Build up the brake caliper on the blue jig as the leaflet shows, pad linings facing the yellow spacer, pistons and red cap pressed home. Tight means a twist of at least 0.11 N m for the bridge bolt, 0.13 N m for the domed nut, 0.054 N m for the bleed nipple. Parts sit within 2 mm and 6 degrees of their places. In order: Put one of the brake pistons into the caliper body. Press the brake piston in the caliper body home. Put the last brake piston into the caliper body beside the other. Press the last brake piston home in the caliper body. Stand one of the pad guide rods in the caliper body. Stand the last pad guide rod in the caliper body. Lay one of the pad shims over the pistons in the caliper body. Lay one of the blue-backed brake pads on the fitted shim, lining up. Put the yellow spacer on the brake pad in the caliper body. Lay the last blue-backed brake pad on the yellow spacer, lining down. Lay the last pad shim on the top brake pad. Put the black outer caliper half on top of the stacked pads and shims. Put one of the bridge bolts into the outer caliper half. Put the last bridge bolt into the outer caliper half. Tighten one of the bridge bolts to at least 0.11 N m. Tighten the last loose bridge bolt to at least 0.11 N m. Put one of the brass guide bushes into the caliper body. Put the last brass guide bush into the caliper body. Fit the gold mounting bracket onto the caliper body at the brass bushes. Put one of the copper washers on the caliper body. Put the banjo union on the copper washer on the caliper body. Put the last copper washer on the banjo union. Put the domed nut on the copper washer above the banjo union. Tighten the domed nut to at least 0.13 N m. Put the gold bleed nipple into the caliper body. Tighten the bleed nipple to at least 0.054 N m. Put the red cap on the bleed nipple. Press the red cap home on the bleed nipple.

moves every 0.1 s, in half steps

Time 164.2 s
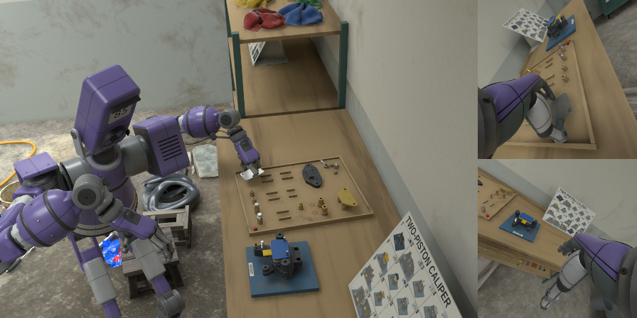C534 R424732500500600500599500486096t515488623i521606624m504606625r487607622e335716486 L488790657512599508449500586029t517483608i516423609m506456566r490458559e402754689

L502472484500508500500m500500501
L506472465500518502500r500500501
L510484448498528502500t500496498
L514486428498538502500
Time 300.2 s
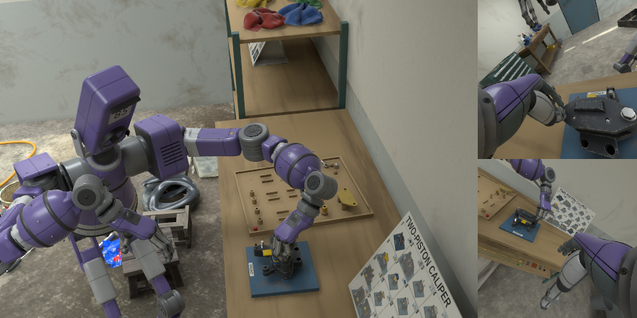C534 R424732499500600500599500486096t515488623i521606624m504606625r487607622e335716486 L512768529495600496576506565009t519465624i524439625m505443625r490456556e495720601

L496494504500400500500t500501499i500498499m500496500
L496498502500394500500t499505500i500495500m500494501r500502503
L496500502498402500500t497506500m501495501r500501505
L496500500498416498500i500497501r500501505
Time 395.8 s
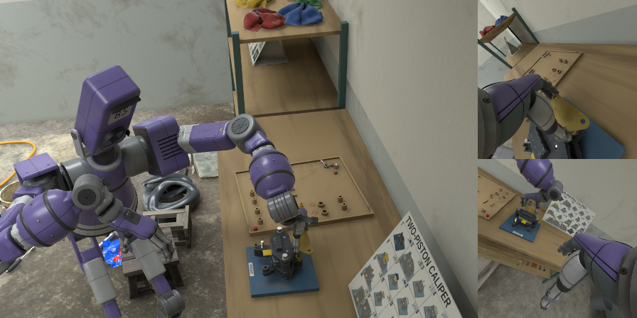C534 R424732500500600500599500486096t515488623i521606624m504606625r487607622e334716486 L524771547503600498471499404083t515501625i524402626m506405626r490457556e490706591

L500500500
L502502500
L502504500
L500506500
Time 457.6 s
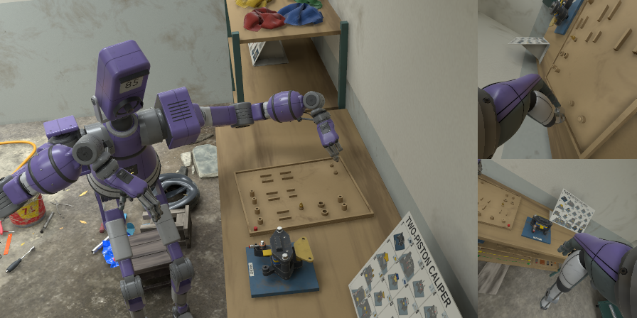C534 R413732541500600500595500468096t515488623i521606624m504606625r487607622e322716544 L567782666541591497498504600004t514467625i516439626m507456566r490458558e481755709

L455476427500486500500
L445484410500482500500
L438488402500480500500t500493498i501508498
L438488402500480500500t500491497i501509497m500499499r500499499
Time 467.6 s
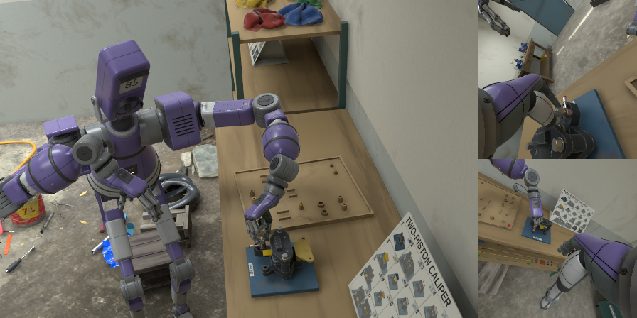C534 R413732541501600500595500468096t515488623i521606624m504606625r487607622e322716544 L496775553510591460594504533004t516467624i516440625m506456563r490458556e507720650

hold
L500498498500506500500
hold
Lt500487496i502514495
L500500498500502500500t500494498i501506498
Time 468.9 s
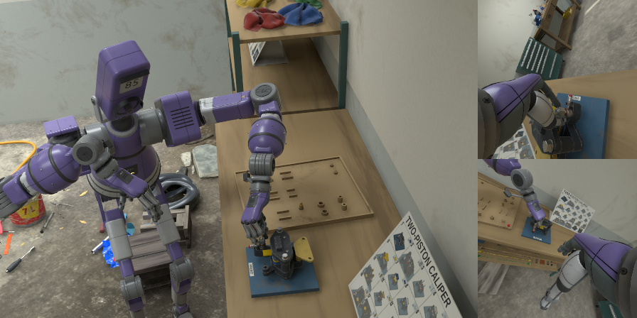C534 R413732541500600500595500468096t515488623i521606624m504606625r487607622e322716544 L495775553531591474557504582011t516472624i516435625m506455563r489457556e506713655

L496500496500440500500m500500506r501503506e498496486
L497500494500434500500i499499500m500501504r501502507e504524479
L501500494498426500500m500500502r501501506e502532464
L503498494498420498500m500500502r500500504e496516444
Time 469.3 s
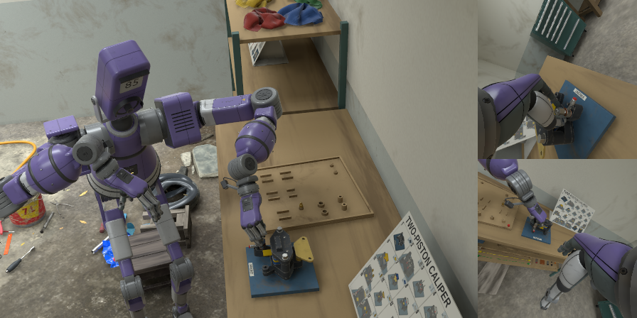C534 R413732541500600500595500468096t515488623i521606624m504606625r487607622e322716544 L495775553540591491512504599012t516472624i515434625m507456569r490460564e506715650

L501500492500400498500
L501498490500388500500m500500502r500500501e468484381
L503500490498384498500m500500502r500500501e457492374
L503502494500404498500m500500502
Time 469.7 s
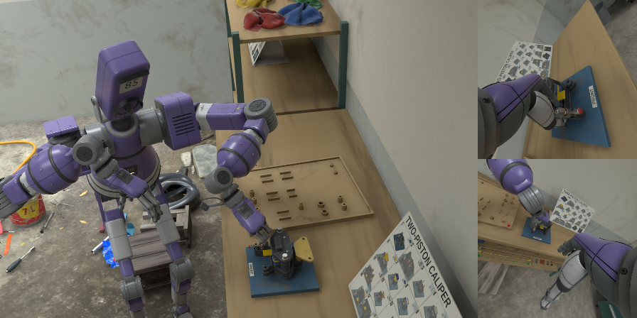C534 R413732541500600500595500468096t515488623i521606624m504606625r487607622e322716544 L495775552535591520440505580012t516472624i515434625m507456571r490460566e501714630

L502500496502444498500m500500502
L500498500m500500502
hold
L500500500500500500500m500500502
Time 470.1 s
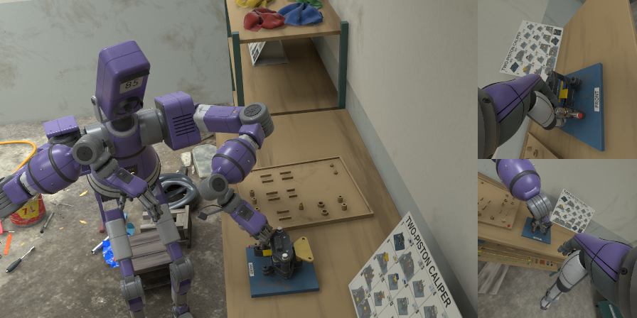C534 R413732541500600500595500468096t515488623i521606624m504606625r487607622e322716544 L495775552532591526429505570012t516472624i515434625m507456573r490460566e497714622

Lt499496500i500505500
L500500500500502500500
L500502500t499496500i500505500
Lt500496500i500504500
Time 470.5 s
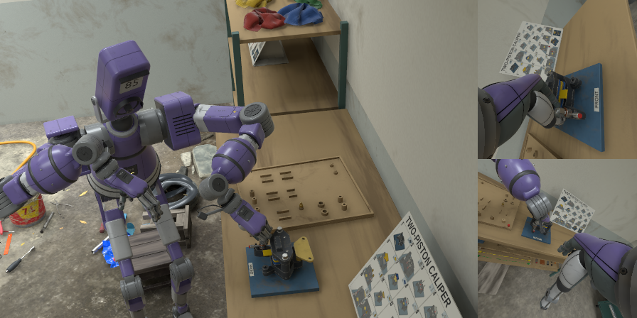C534 R413732541501600500595500468096t515488623i521606624m504606625r487607622e322716544 L495775552532591526430505571007t515469624i515438626m507456574r490460566e497714622

L500500500498516500500t500498499i500503499
L498500504498560500500t501491497i501509497m500500498r500500498
L499500508500598500500t502485495i503515494m500500497r500500497
L499502510500614500500t502482494i503515494e543518626
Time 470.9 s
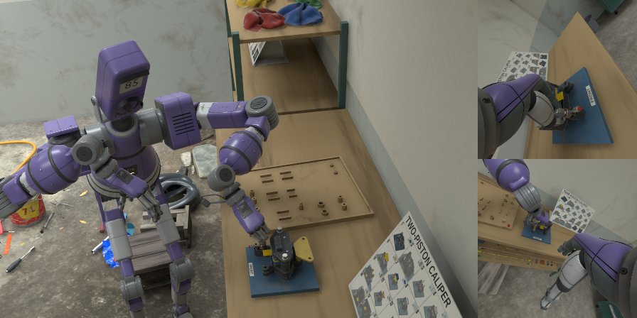C534 R413732541501600500595500468096t515488623i521606624m504606625r487607622e322716544 L495775552540591509468505595005t516468624i516441625m507456572r490460564e502714633

L499502510500612500500i503515495m500500497r500500497e532524619
L501500508500598500500t501483495m500500497r500500497e517508591
L501500506500582502500m500500497e505488560
L503502506500572502500t501484495i502516494m500500497r500500497
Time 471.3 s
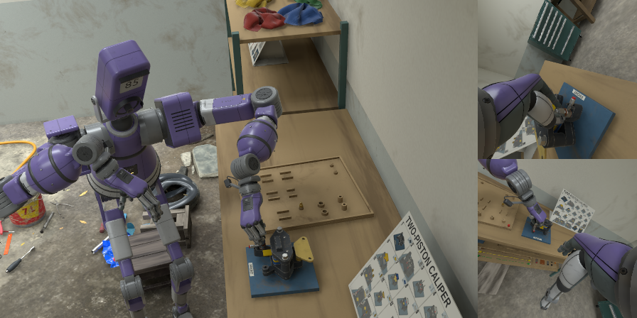C534 R413732541501600500595500468096t515488623i521606624m504606625r487607622e322716544 L495775552537591483533504594004t515468624i517441625m507456569r490460561e506715652

L503502506500564502500
L504500504500560500500m500500497r500499497
L504500502500556500500
L504500502500558500500m500500497r500499498
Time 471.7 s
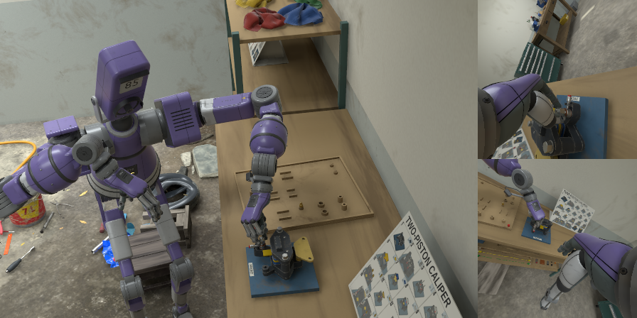C534 R413732541501600500595500468096t515488623i521606624m504606625r487607622e322716544 L495775553527591469569504573004t516468624i517441625m507456566r490459558e506715655

L506502503500566500500
L506502501500576500500
L506500501500574500500m500499498r500499499
L504500500498552500500
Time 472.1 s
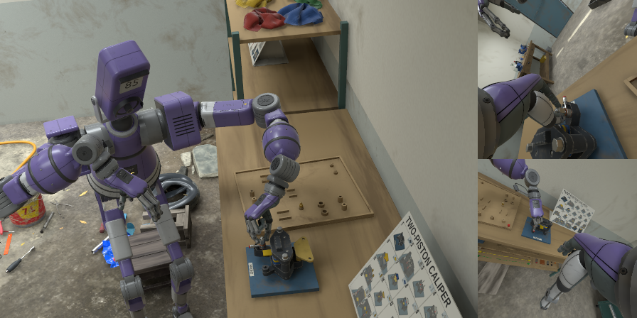C534 R413732541501600500595500468096t515488623i521606624m504606625r487607622e322716544 L496775553509591460595505531004t516467624i517440625m507455563r490458556e507720649

hold
hold
L500500498502500500500
hold
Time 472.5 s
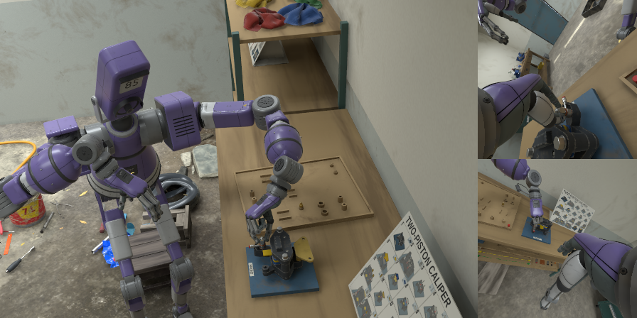C534 R413732541501600500595500468096t515488623i521606624m504606625r487607622e322716544 L496775553507591459596505528005t516467624i517440625m507455563r490458556e506721647

hold
L500500498500502500500t501488496i501512496r500499500
L500500498500498500500t500496499i500504499
L498500498502470498500t500501500i500499500r500501500
L496500498502440498500i500499500r500501500
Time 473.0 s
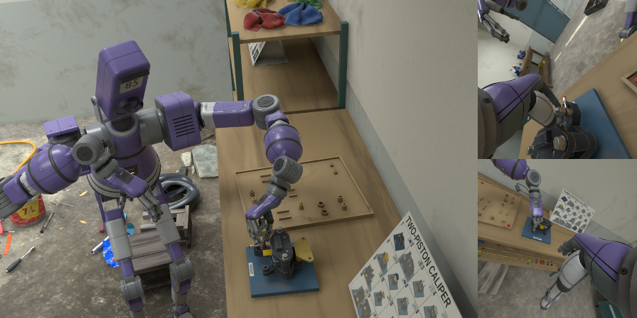C534 R413732541500600500595500468096t515488623i521606624m504606625r487607622e322716544 L496775553510591460594505535006t517468624i516439626m507455563r490457556e507720649

L494500499500426500500t499502500i500498500
L494498499500432500500t500503500i500498500
L496498496500442500500t500503500i500498500
L496500496500448500500i500498500
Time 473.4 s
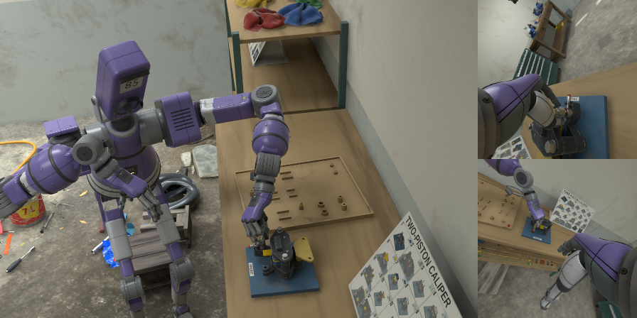C534 R413732541500600500595500468096t515488623i521606624m504606625r487607622e322716544 L495775553528591470567504574010t516471624i516437626m507455563r490458556e506714655

L496500496500448502500m500501503r500501502
L496500496500444502500i499498500m500501506r500501505e499494490
L498500496500436500500t499500500m500502507r500501505e504522485
L501500494498428498500m499501507r500501506e505536471
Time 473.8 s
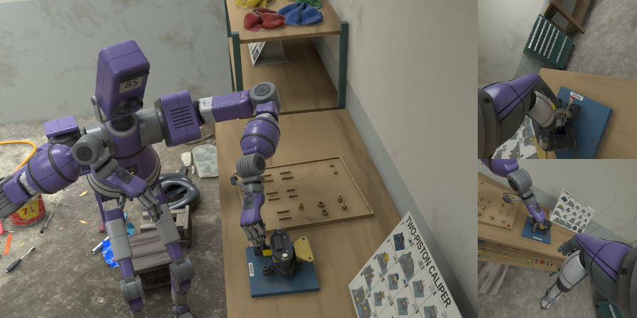C534 R413732541501600500595500468096t515488623i521606624m504606625r487607622e322716544 L495775553537592483534504594011t516472624i516435626m507456568r490459560e506712652

L501498492498422498500m500502504r500501505e498524448
L501498492498404500500m500500502r500500504e486500417
L501498490498388500500m500500502e471486385
L503500490500386498500r500500501e459494374
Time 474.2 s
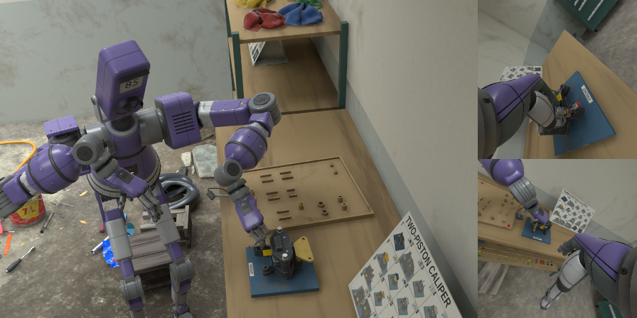C534 R413732541500600500595500468096t515488623i521606624m504606625r487607622e322716544 L495775552539592508470505595011t515472624i516434626m507458572r490460565e503714637

L503500492500396498500r500500501e454502384
L502502496500436498500m500499501e470502433
L500500500m500499501
L500500502502496500500
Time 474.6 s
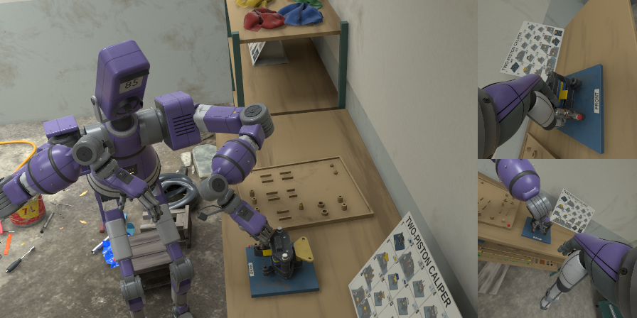C534 R413732541500600500595500468096t515488623i521606624m504606625r487607622e322716544 L495775552532591525429506570012t515472624i516434626m506457573r490460566e497714622

hold
hold
L500500500
Li500501500
Lt500496500i500506500
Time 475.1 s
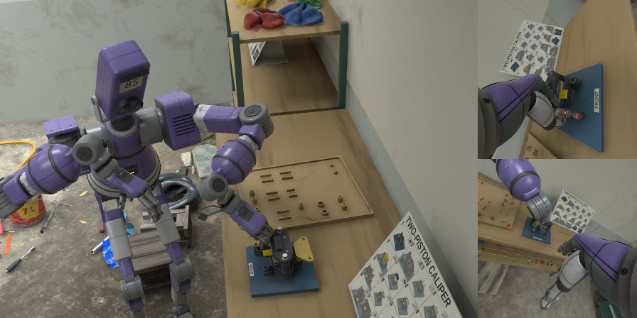C534 R413732541501600500595500468096t515488623i521606624m504606625r487607622e322716544 L495775552532591526428505570012t515472624i516434626m506457574r490460566e497714622

L500500500500502502500
Lt500496500i500506500
Lt500496500
L500500502500528500500t500497499i501506498
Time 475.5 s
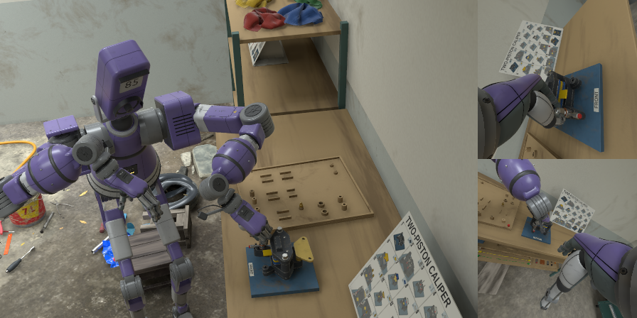C534 R413732541501600500595500468096t515488623i521606624m504606625r487607622e322716544 L495775552531591526429504570006t515469624i515439626m506457574r490460566e497714622

L499500506500574500500t501490497i502512496m500500498r500500497
L497500510500606500500t501484494i503517493m500500497e546514616
L497500512498618500500t501483494m500500497r500500497
L499500510498606500500i503517494m500500497r500500497
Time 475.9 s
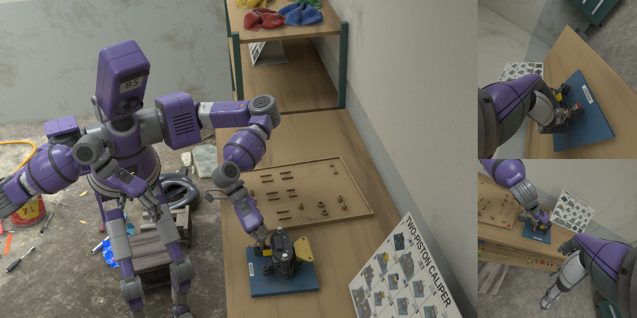C534 R413732541501600500595500468096t515488623i521606624m504606625r487607622e322716544 L495775552541591503484504599004t516467624i516441625m507456571r490460563e505716641

L501500508498592500500m500500497r500500497e511498581
L501500506500576502500m500500497e504488554
L503500506500570502500m500500497r500500497
L502500504500564502500
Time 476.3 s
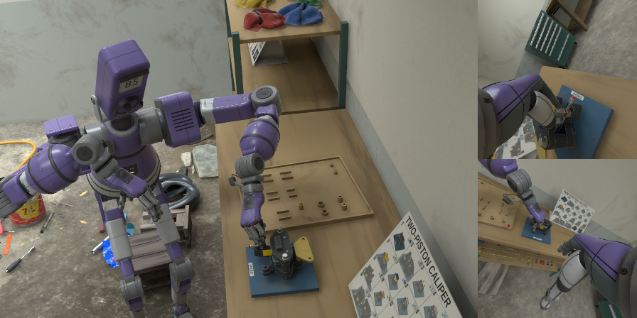C534 R413732541501600500595499468096t515488623i521606624m504606625r487607622e322715544 L495775553535591480542504591004t515467624i516441626m507456568r490460560e506715654

L504500504498560500500m500500497r500499497
L504500504500558500500
L504500504500560500500
L506500501500570500500t501485495m500499497r500499499
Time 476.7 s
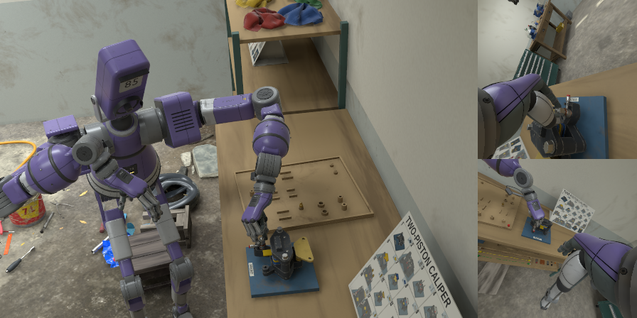C534 R413732541501600500595500468096t515488623i521606624m504606625r487607622e322716544 L495775553523591467575505566004t516467624i516440626m507456565r490459557e507717655

L506500501500578500500
L504500502498570500500
L502500500498540500500r499499499
L500500500500514500500
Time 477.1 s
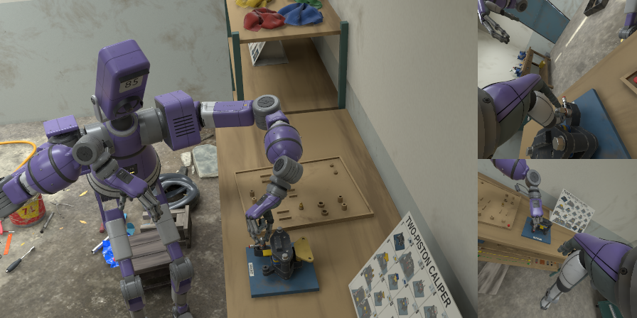C534 R413732541500600500595500468096t515488623i521606624m504606625r487607622e322716544 L496775553507591459596506528004t516467624i516440626m507455563r490458556e507721648

hold
hold
Lt500491497i501511496
L500498498500496500500t500498500i500502500
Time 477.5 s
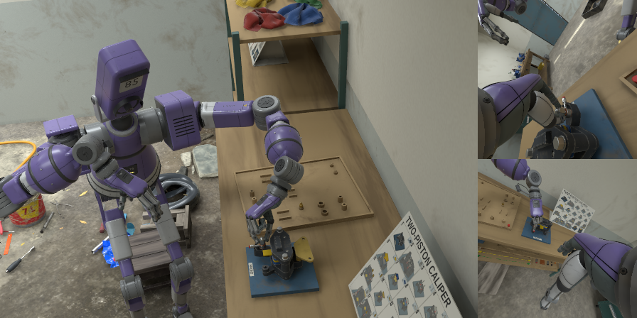C534 R413732541500600500595500468096t515488623i521606624m504606625r487607622e322716544 L495775553506591459596506527005t516468624i516441626m507455563r489457556e507721647

L498498498502470498500t500501500i500499500
L498500498502440498500t500501500i500498500
L496500498500426500500t500502500i500498500
L494498499498432500500t500502500i500498500
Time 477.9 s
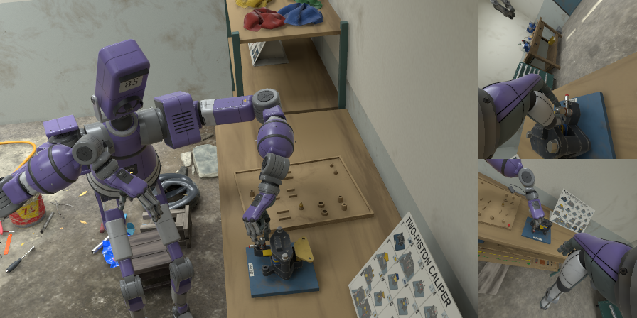C534 R413732541501600500595500468096t515488623i521606624m504606625r487607622e322716544 L496775553522591466578504563008t516470624i516438626m507455563r489457556e507718653

L494498499500440500500t500503500i500497500
L496500496500446502500t500502500
L498500496500448502500t500501500i500497500m500500502r500501502
L498500496500442500500t499500500m500501506r501501505e499498488
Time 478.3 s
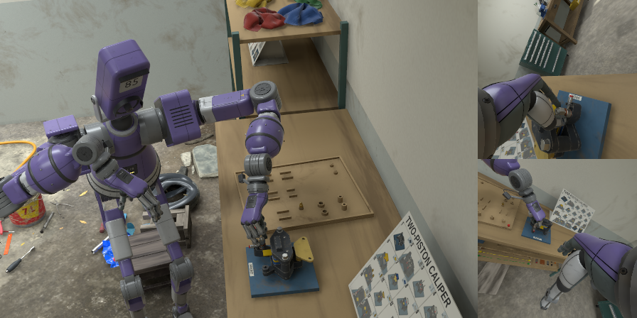C534 R413732541500600500595500468096t515488623i521606624m504606625r487607622e322716544 L495775553533591477549505587012t516472624i516435626m507455564r489458557e506711654

L498500496500434500500i499499499m500502507r501503506e501522478
L501500494500426500500m500501507r501502507e504536469
L501496492498420500500m500500505r500501505
L501500492500404500500r500500504e486500415
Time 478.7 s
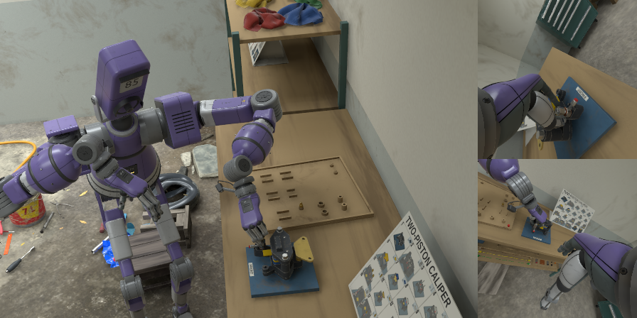C534 R413732541500600500595500468096t515488623i521606624m504606625r487607622e322716544 L495775552540592497497505600012t515472624i515434625m507457572r490460564e506715648

L501500490500388498500m499500502e470488383
L503500490500386498500m499500502e457486374
L503500492500398498500e455490390
L502500498502440498500
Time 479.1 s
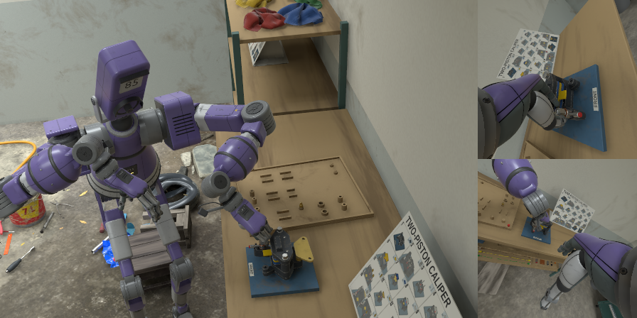C534 R413732541500600500595500468096t515488623i521606624m504606625r487607622e322716544 L495775552532592524431505572012t515472624i515434625m506457574r490460566e499713625

L500500500502478498500
L500500502500496500500
hold
Lt500497500i500502500
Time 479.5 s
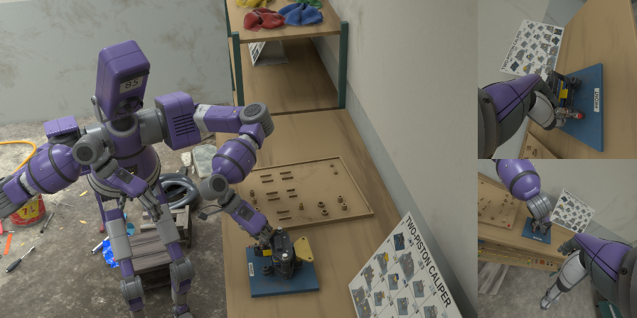C534 R413732541500600500595500468096t515488623i521606624m504606625r487607622e322716544 L495775552531591526428505570012t515472624i515434625m506457574r490460566e497713622

L500500500502504500500t500496500i500503500
L500502500
L500502500500500500500t499497500i500504500
L500500500500512500500t499502500i500504500
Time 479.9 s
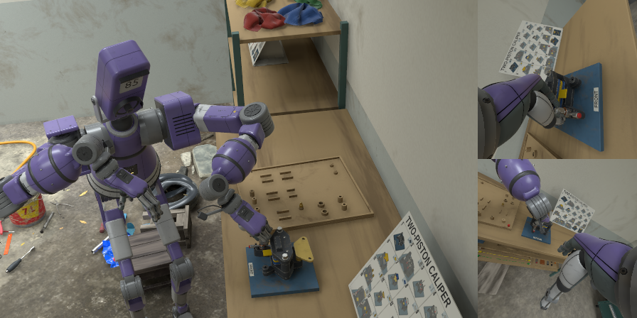C534 R413732541501600500595500468096t515488623i521606624m504606625r487607622e322716544 L495776552532591526430504571007t515469624i515437625m506457574r490460566e497713622

L498500502500554500500
L499500506500596500500t500501500
L497500510500614502500t501492498i501505498m500500499r500500499e545518626
L499500512500612502500t502485496i502511496m500500497r500500497
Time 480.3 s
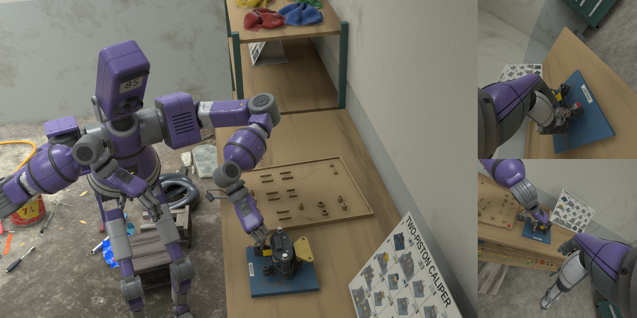C534 R413732541501600500595500468096t515488623i521606624m504606625r487607622e322716544 L495776552541591502487503599006t515469624i516439625m506457573r490460565e504714638

L499502508498598502500t502482495i503515495
L499500506498582502500t501485496m500500497r500500497e505490562
L501500506498572502500t500486496i502515495m500500497r500500497
L502500504498566502500m500500497
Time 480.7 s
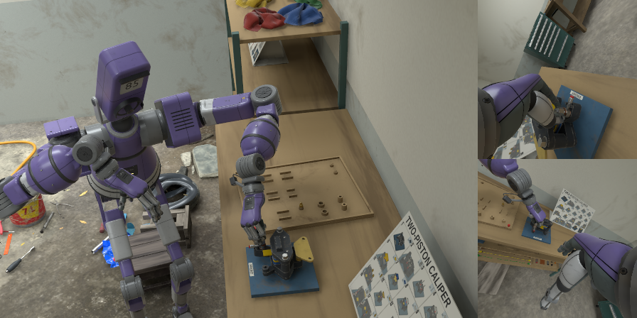C534 R413732541500600500595500468096t515488623i521606624m504606625r487607622e322716544 L495776553534592479543504590003t515467624i516440625m506456570r490460561e506714653

L502500502498560500500m500500497r500500497
L504500502500558500500m500500497r500499497
L504500502500558500500
L504500502500564500500m500500497r500499498
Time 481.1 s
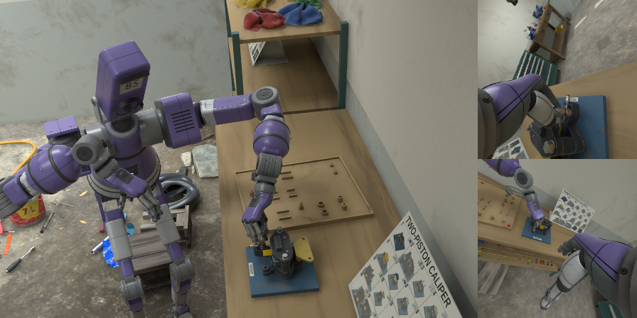C534 R413732541501600500595500468096t515488623i521606624m504606625r487607622e322716544 L495776553523591467575505566004t516467624i516440625m506456566r490459558e507717655

L504500502500574500500
L504500502500578500500m500500497r500499498
L502500500498556502500
hold
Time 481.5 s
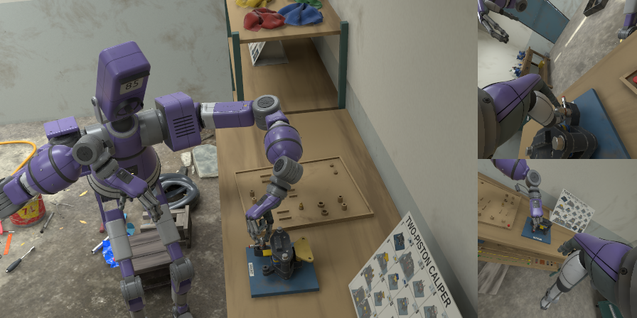C534 R413732541500600500595500468096t515488623i521606624m504606625r487607622e322716544 L496776553506591459596506528004t516467624i516440625m506456563r490458556e507721648

Lm500499499r500499499
hold
Lt500489497i502512496
L498500498502502500500t500496499i501505499
L498498498502500500500t500501500i500499500m500501501r500501501
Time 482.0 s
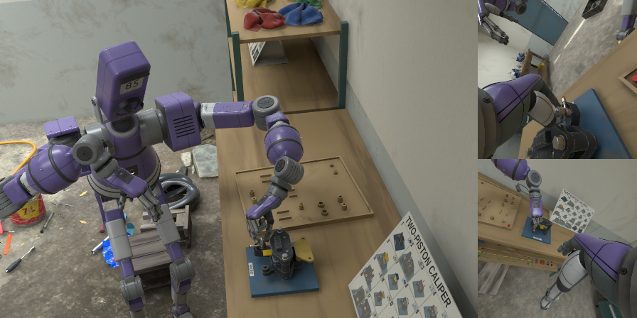C534 R413732541500600500595500468096t515488623i521606624m504606625r487607622e322716544 L496776553506591459596506527005t517468624i516440625m506455563r490457555e506721647

L496500498502472498500t500501500i500499500
L496500498502440498500t499501500i499498500
L494500501500426500500t500502500i500498500
L494498499500432500500i500498500e497464529
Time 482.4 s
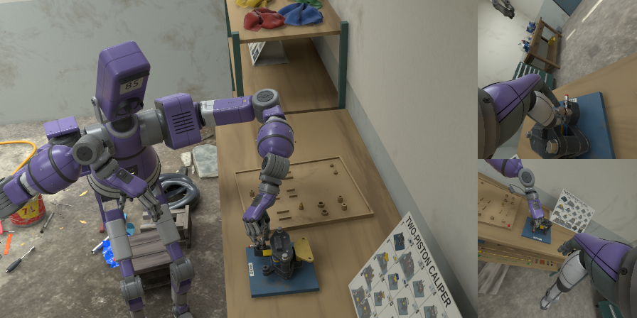C534 R413732541501600500595500468096t515488623i521606624m504606625r487607622e322716544 L496776553522591466578504563009t516470624i515437625m506456564r490458556e507718653

L496500496500442500500
L496500496500446500500i500499499
L496502498500448502500e493470491
L496498496500444500500i500499500m500500502r500500502e499496490
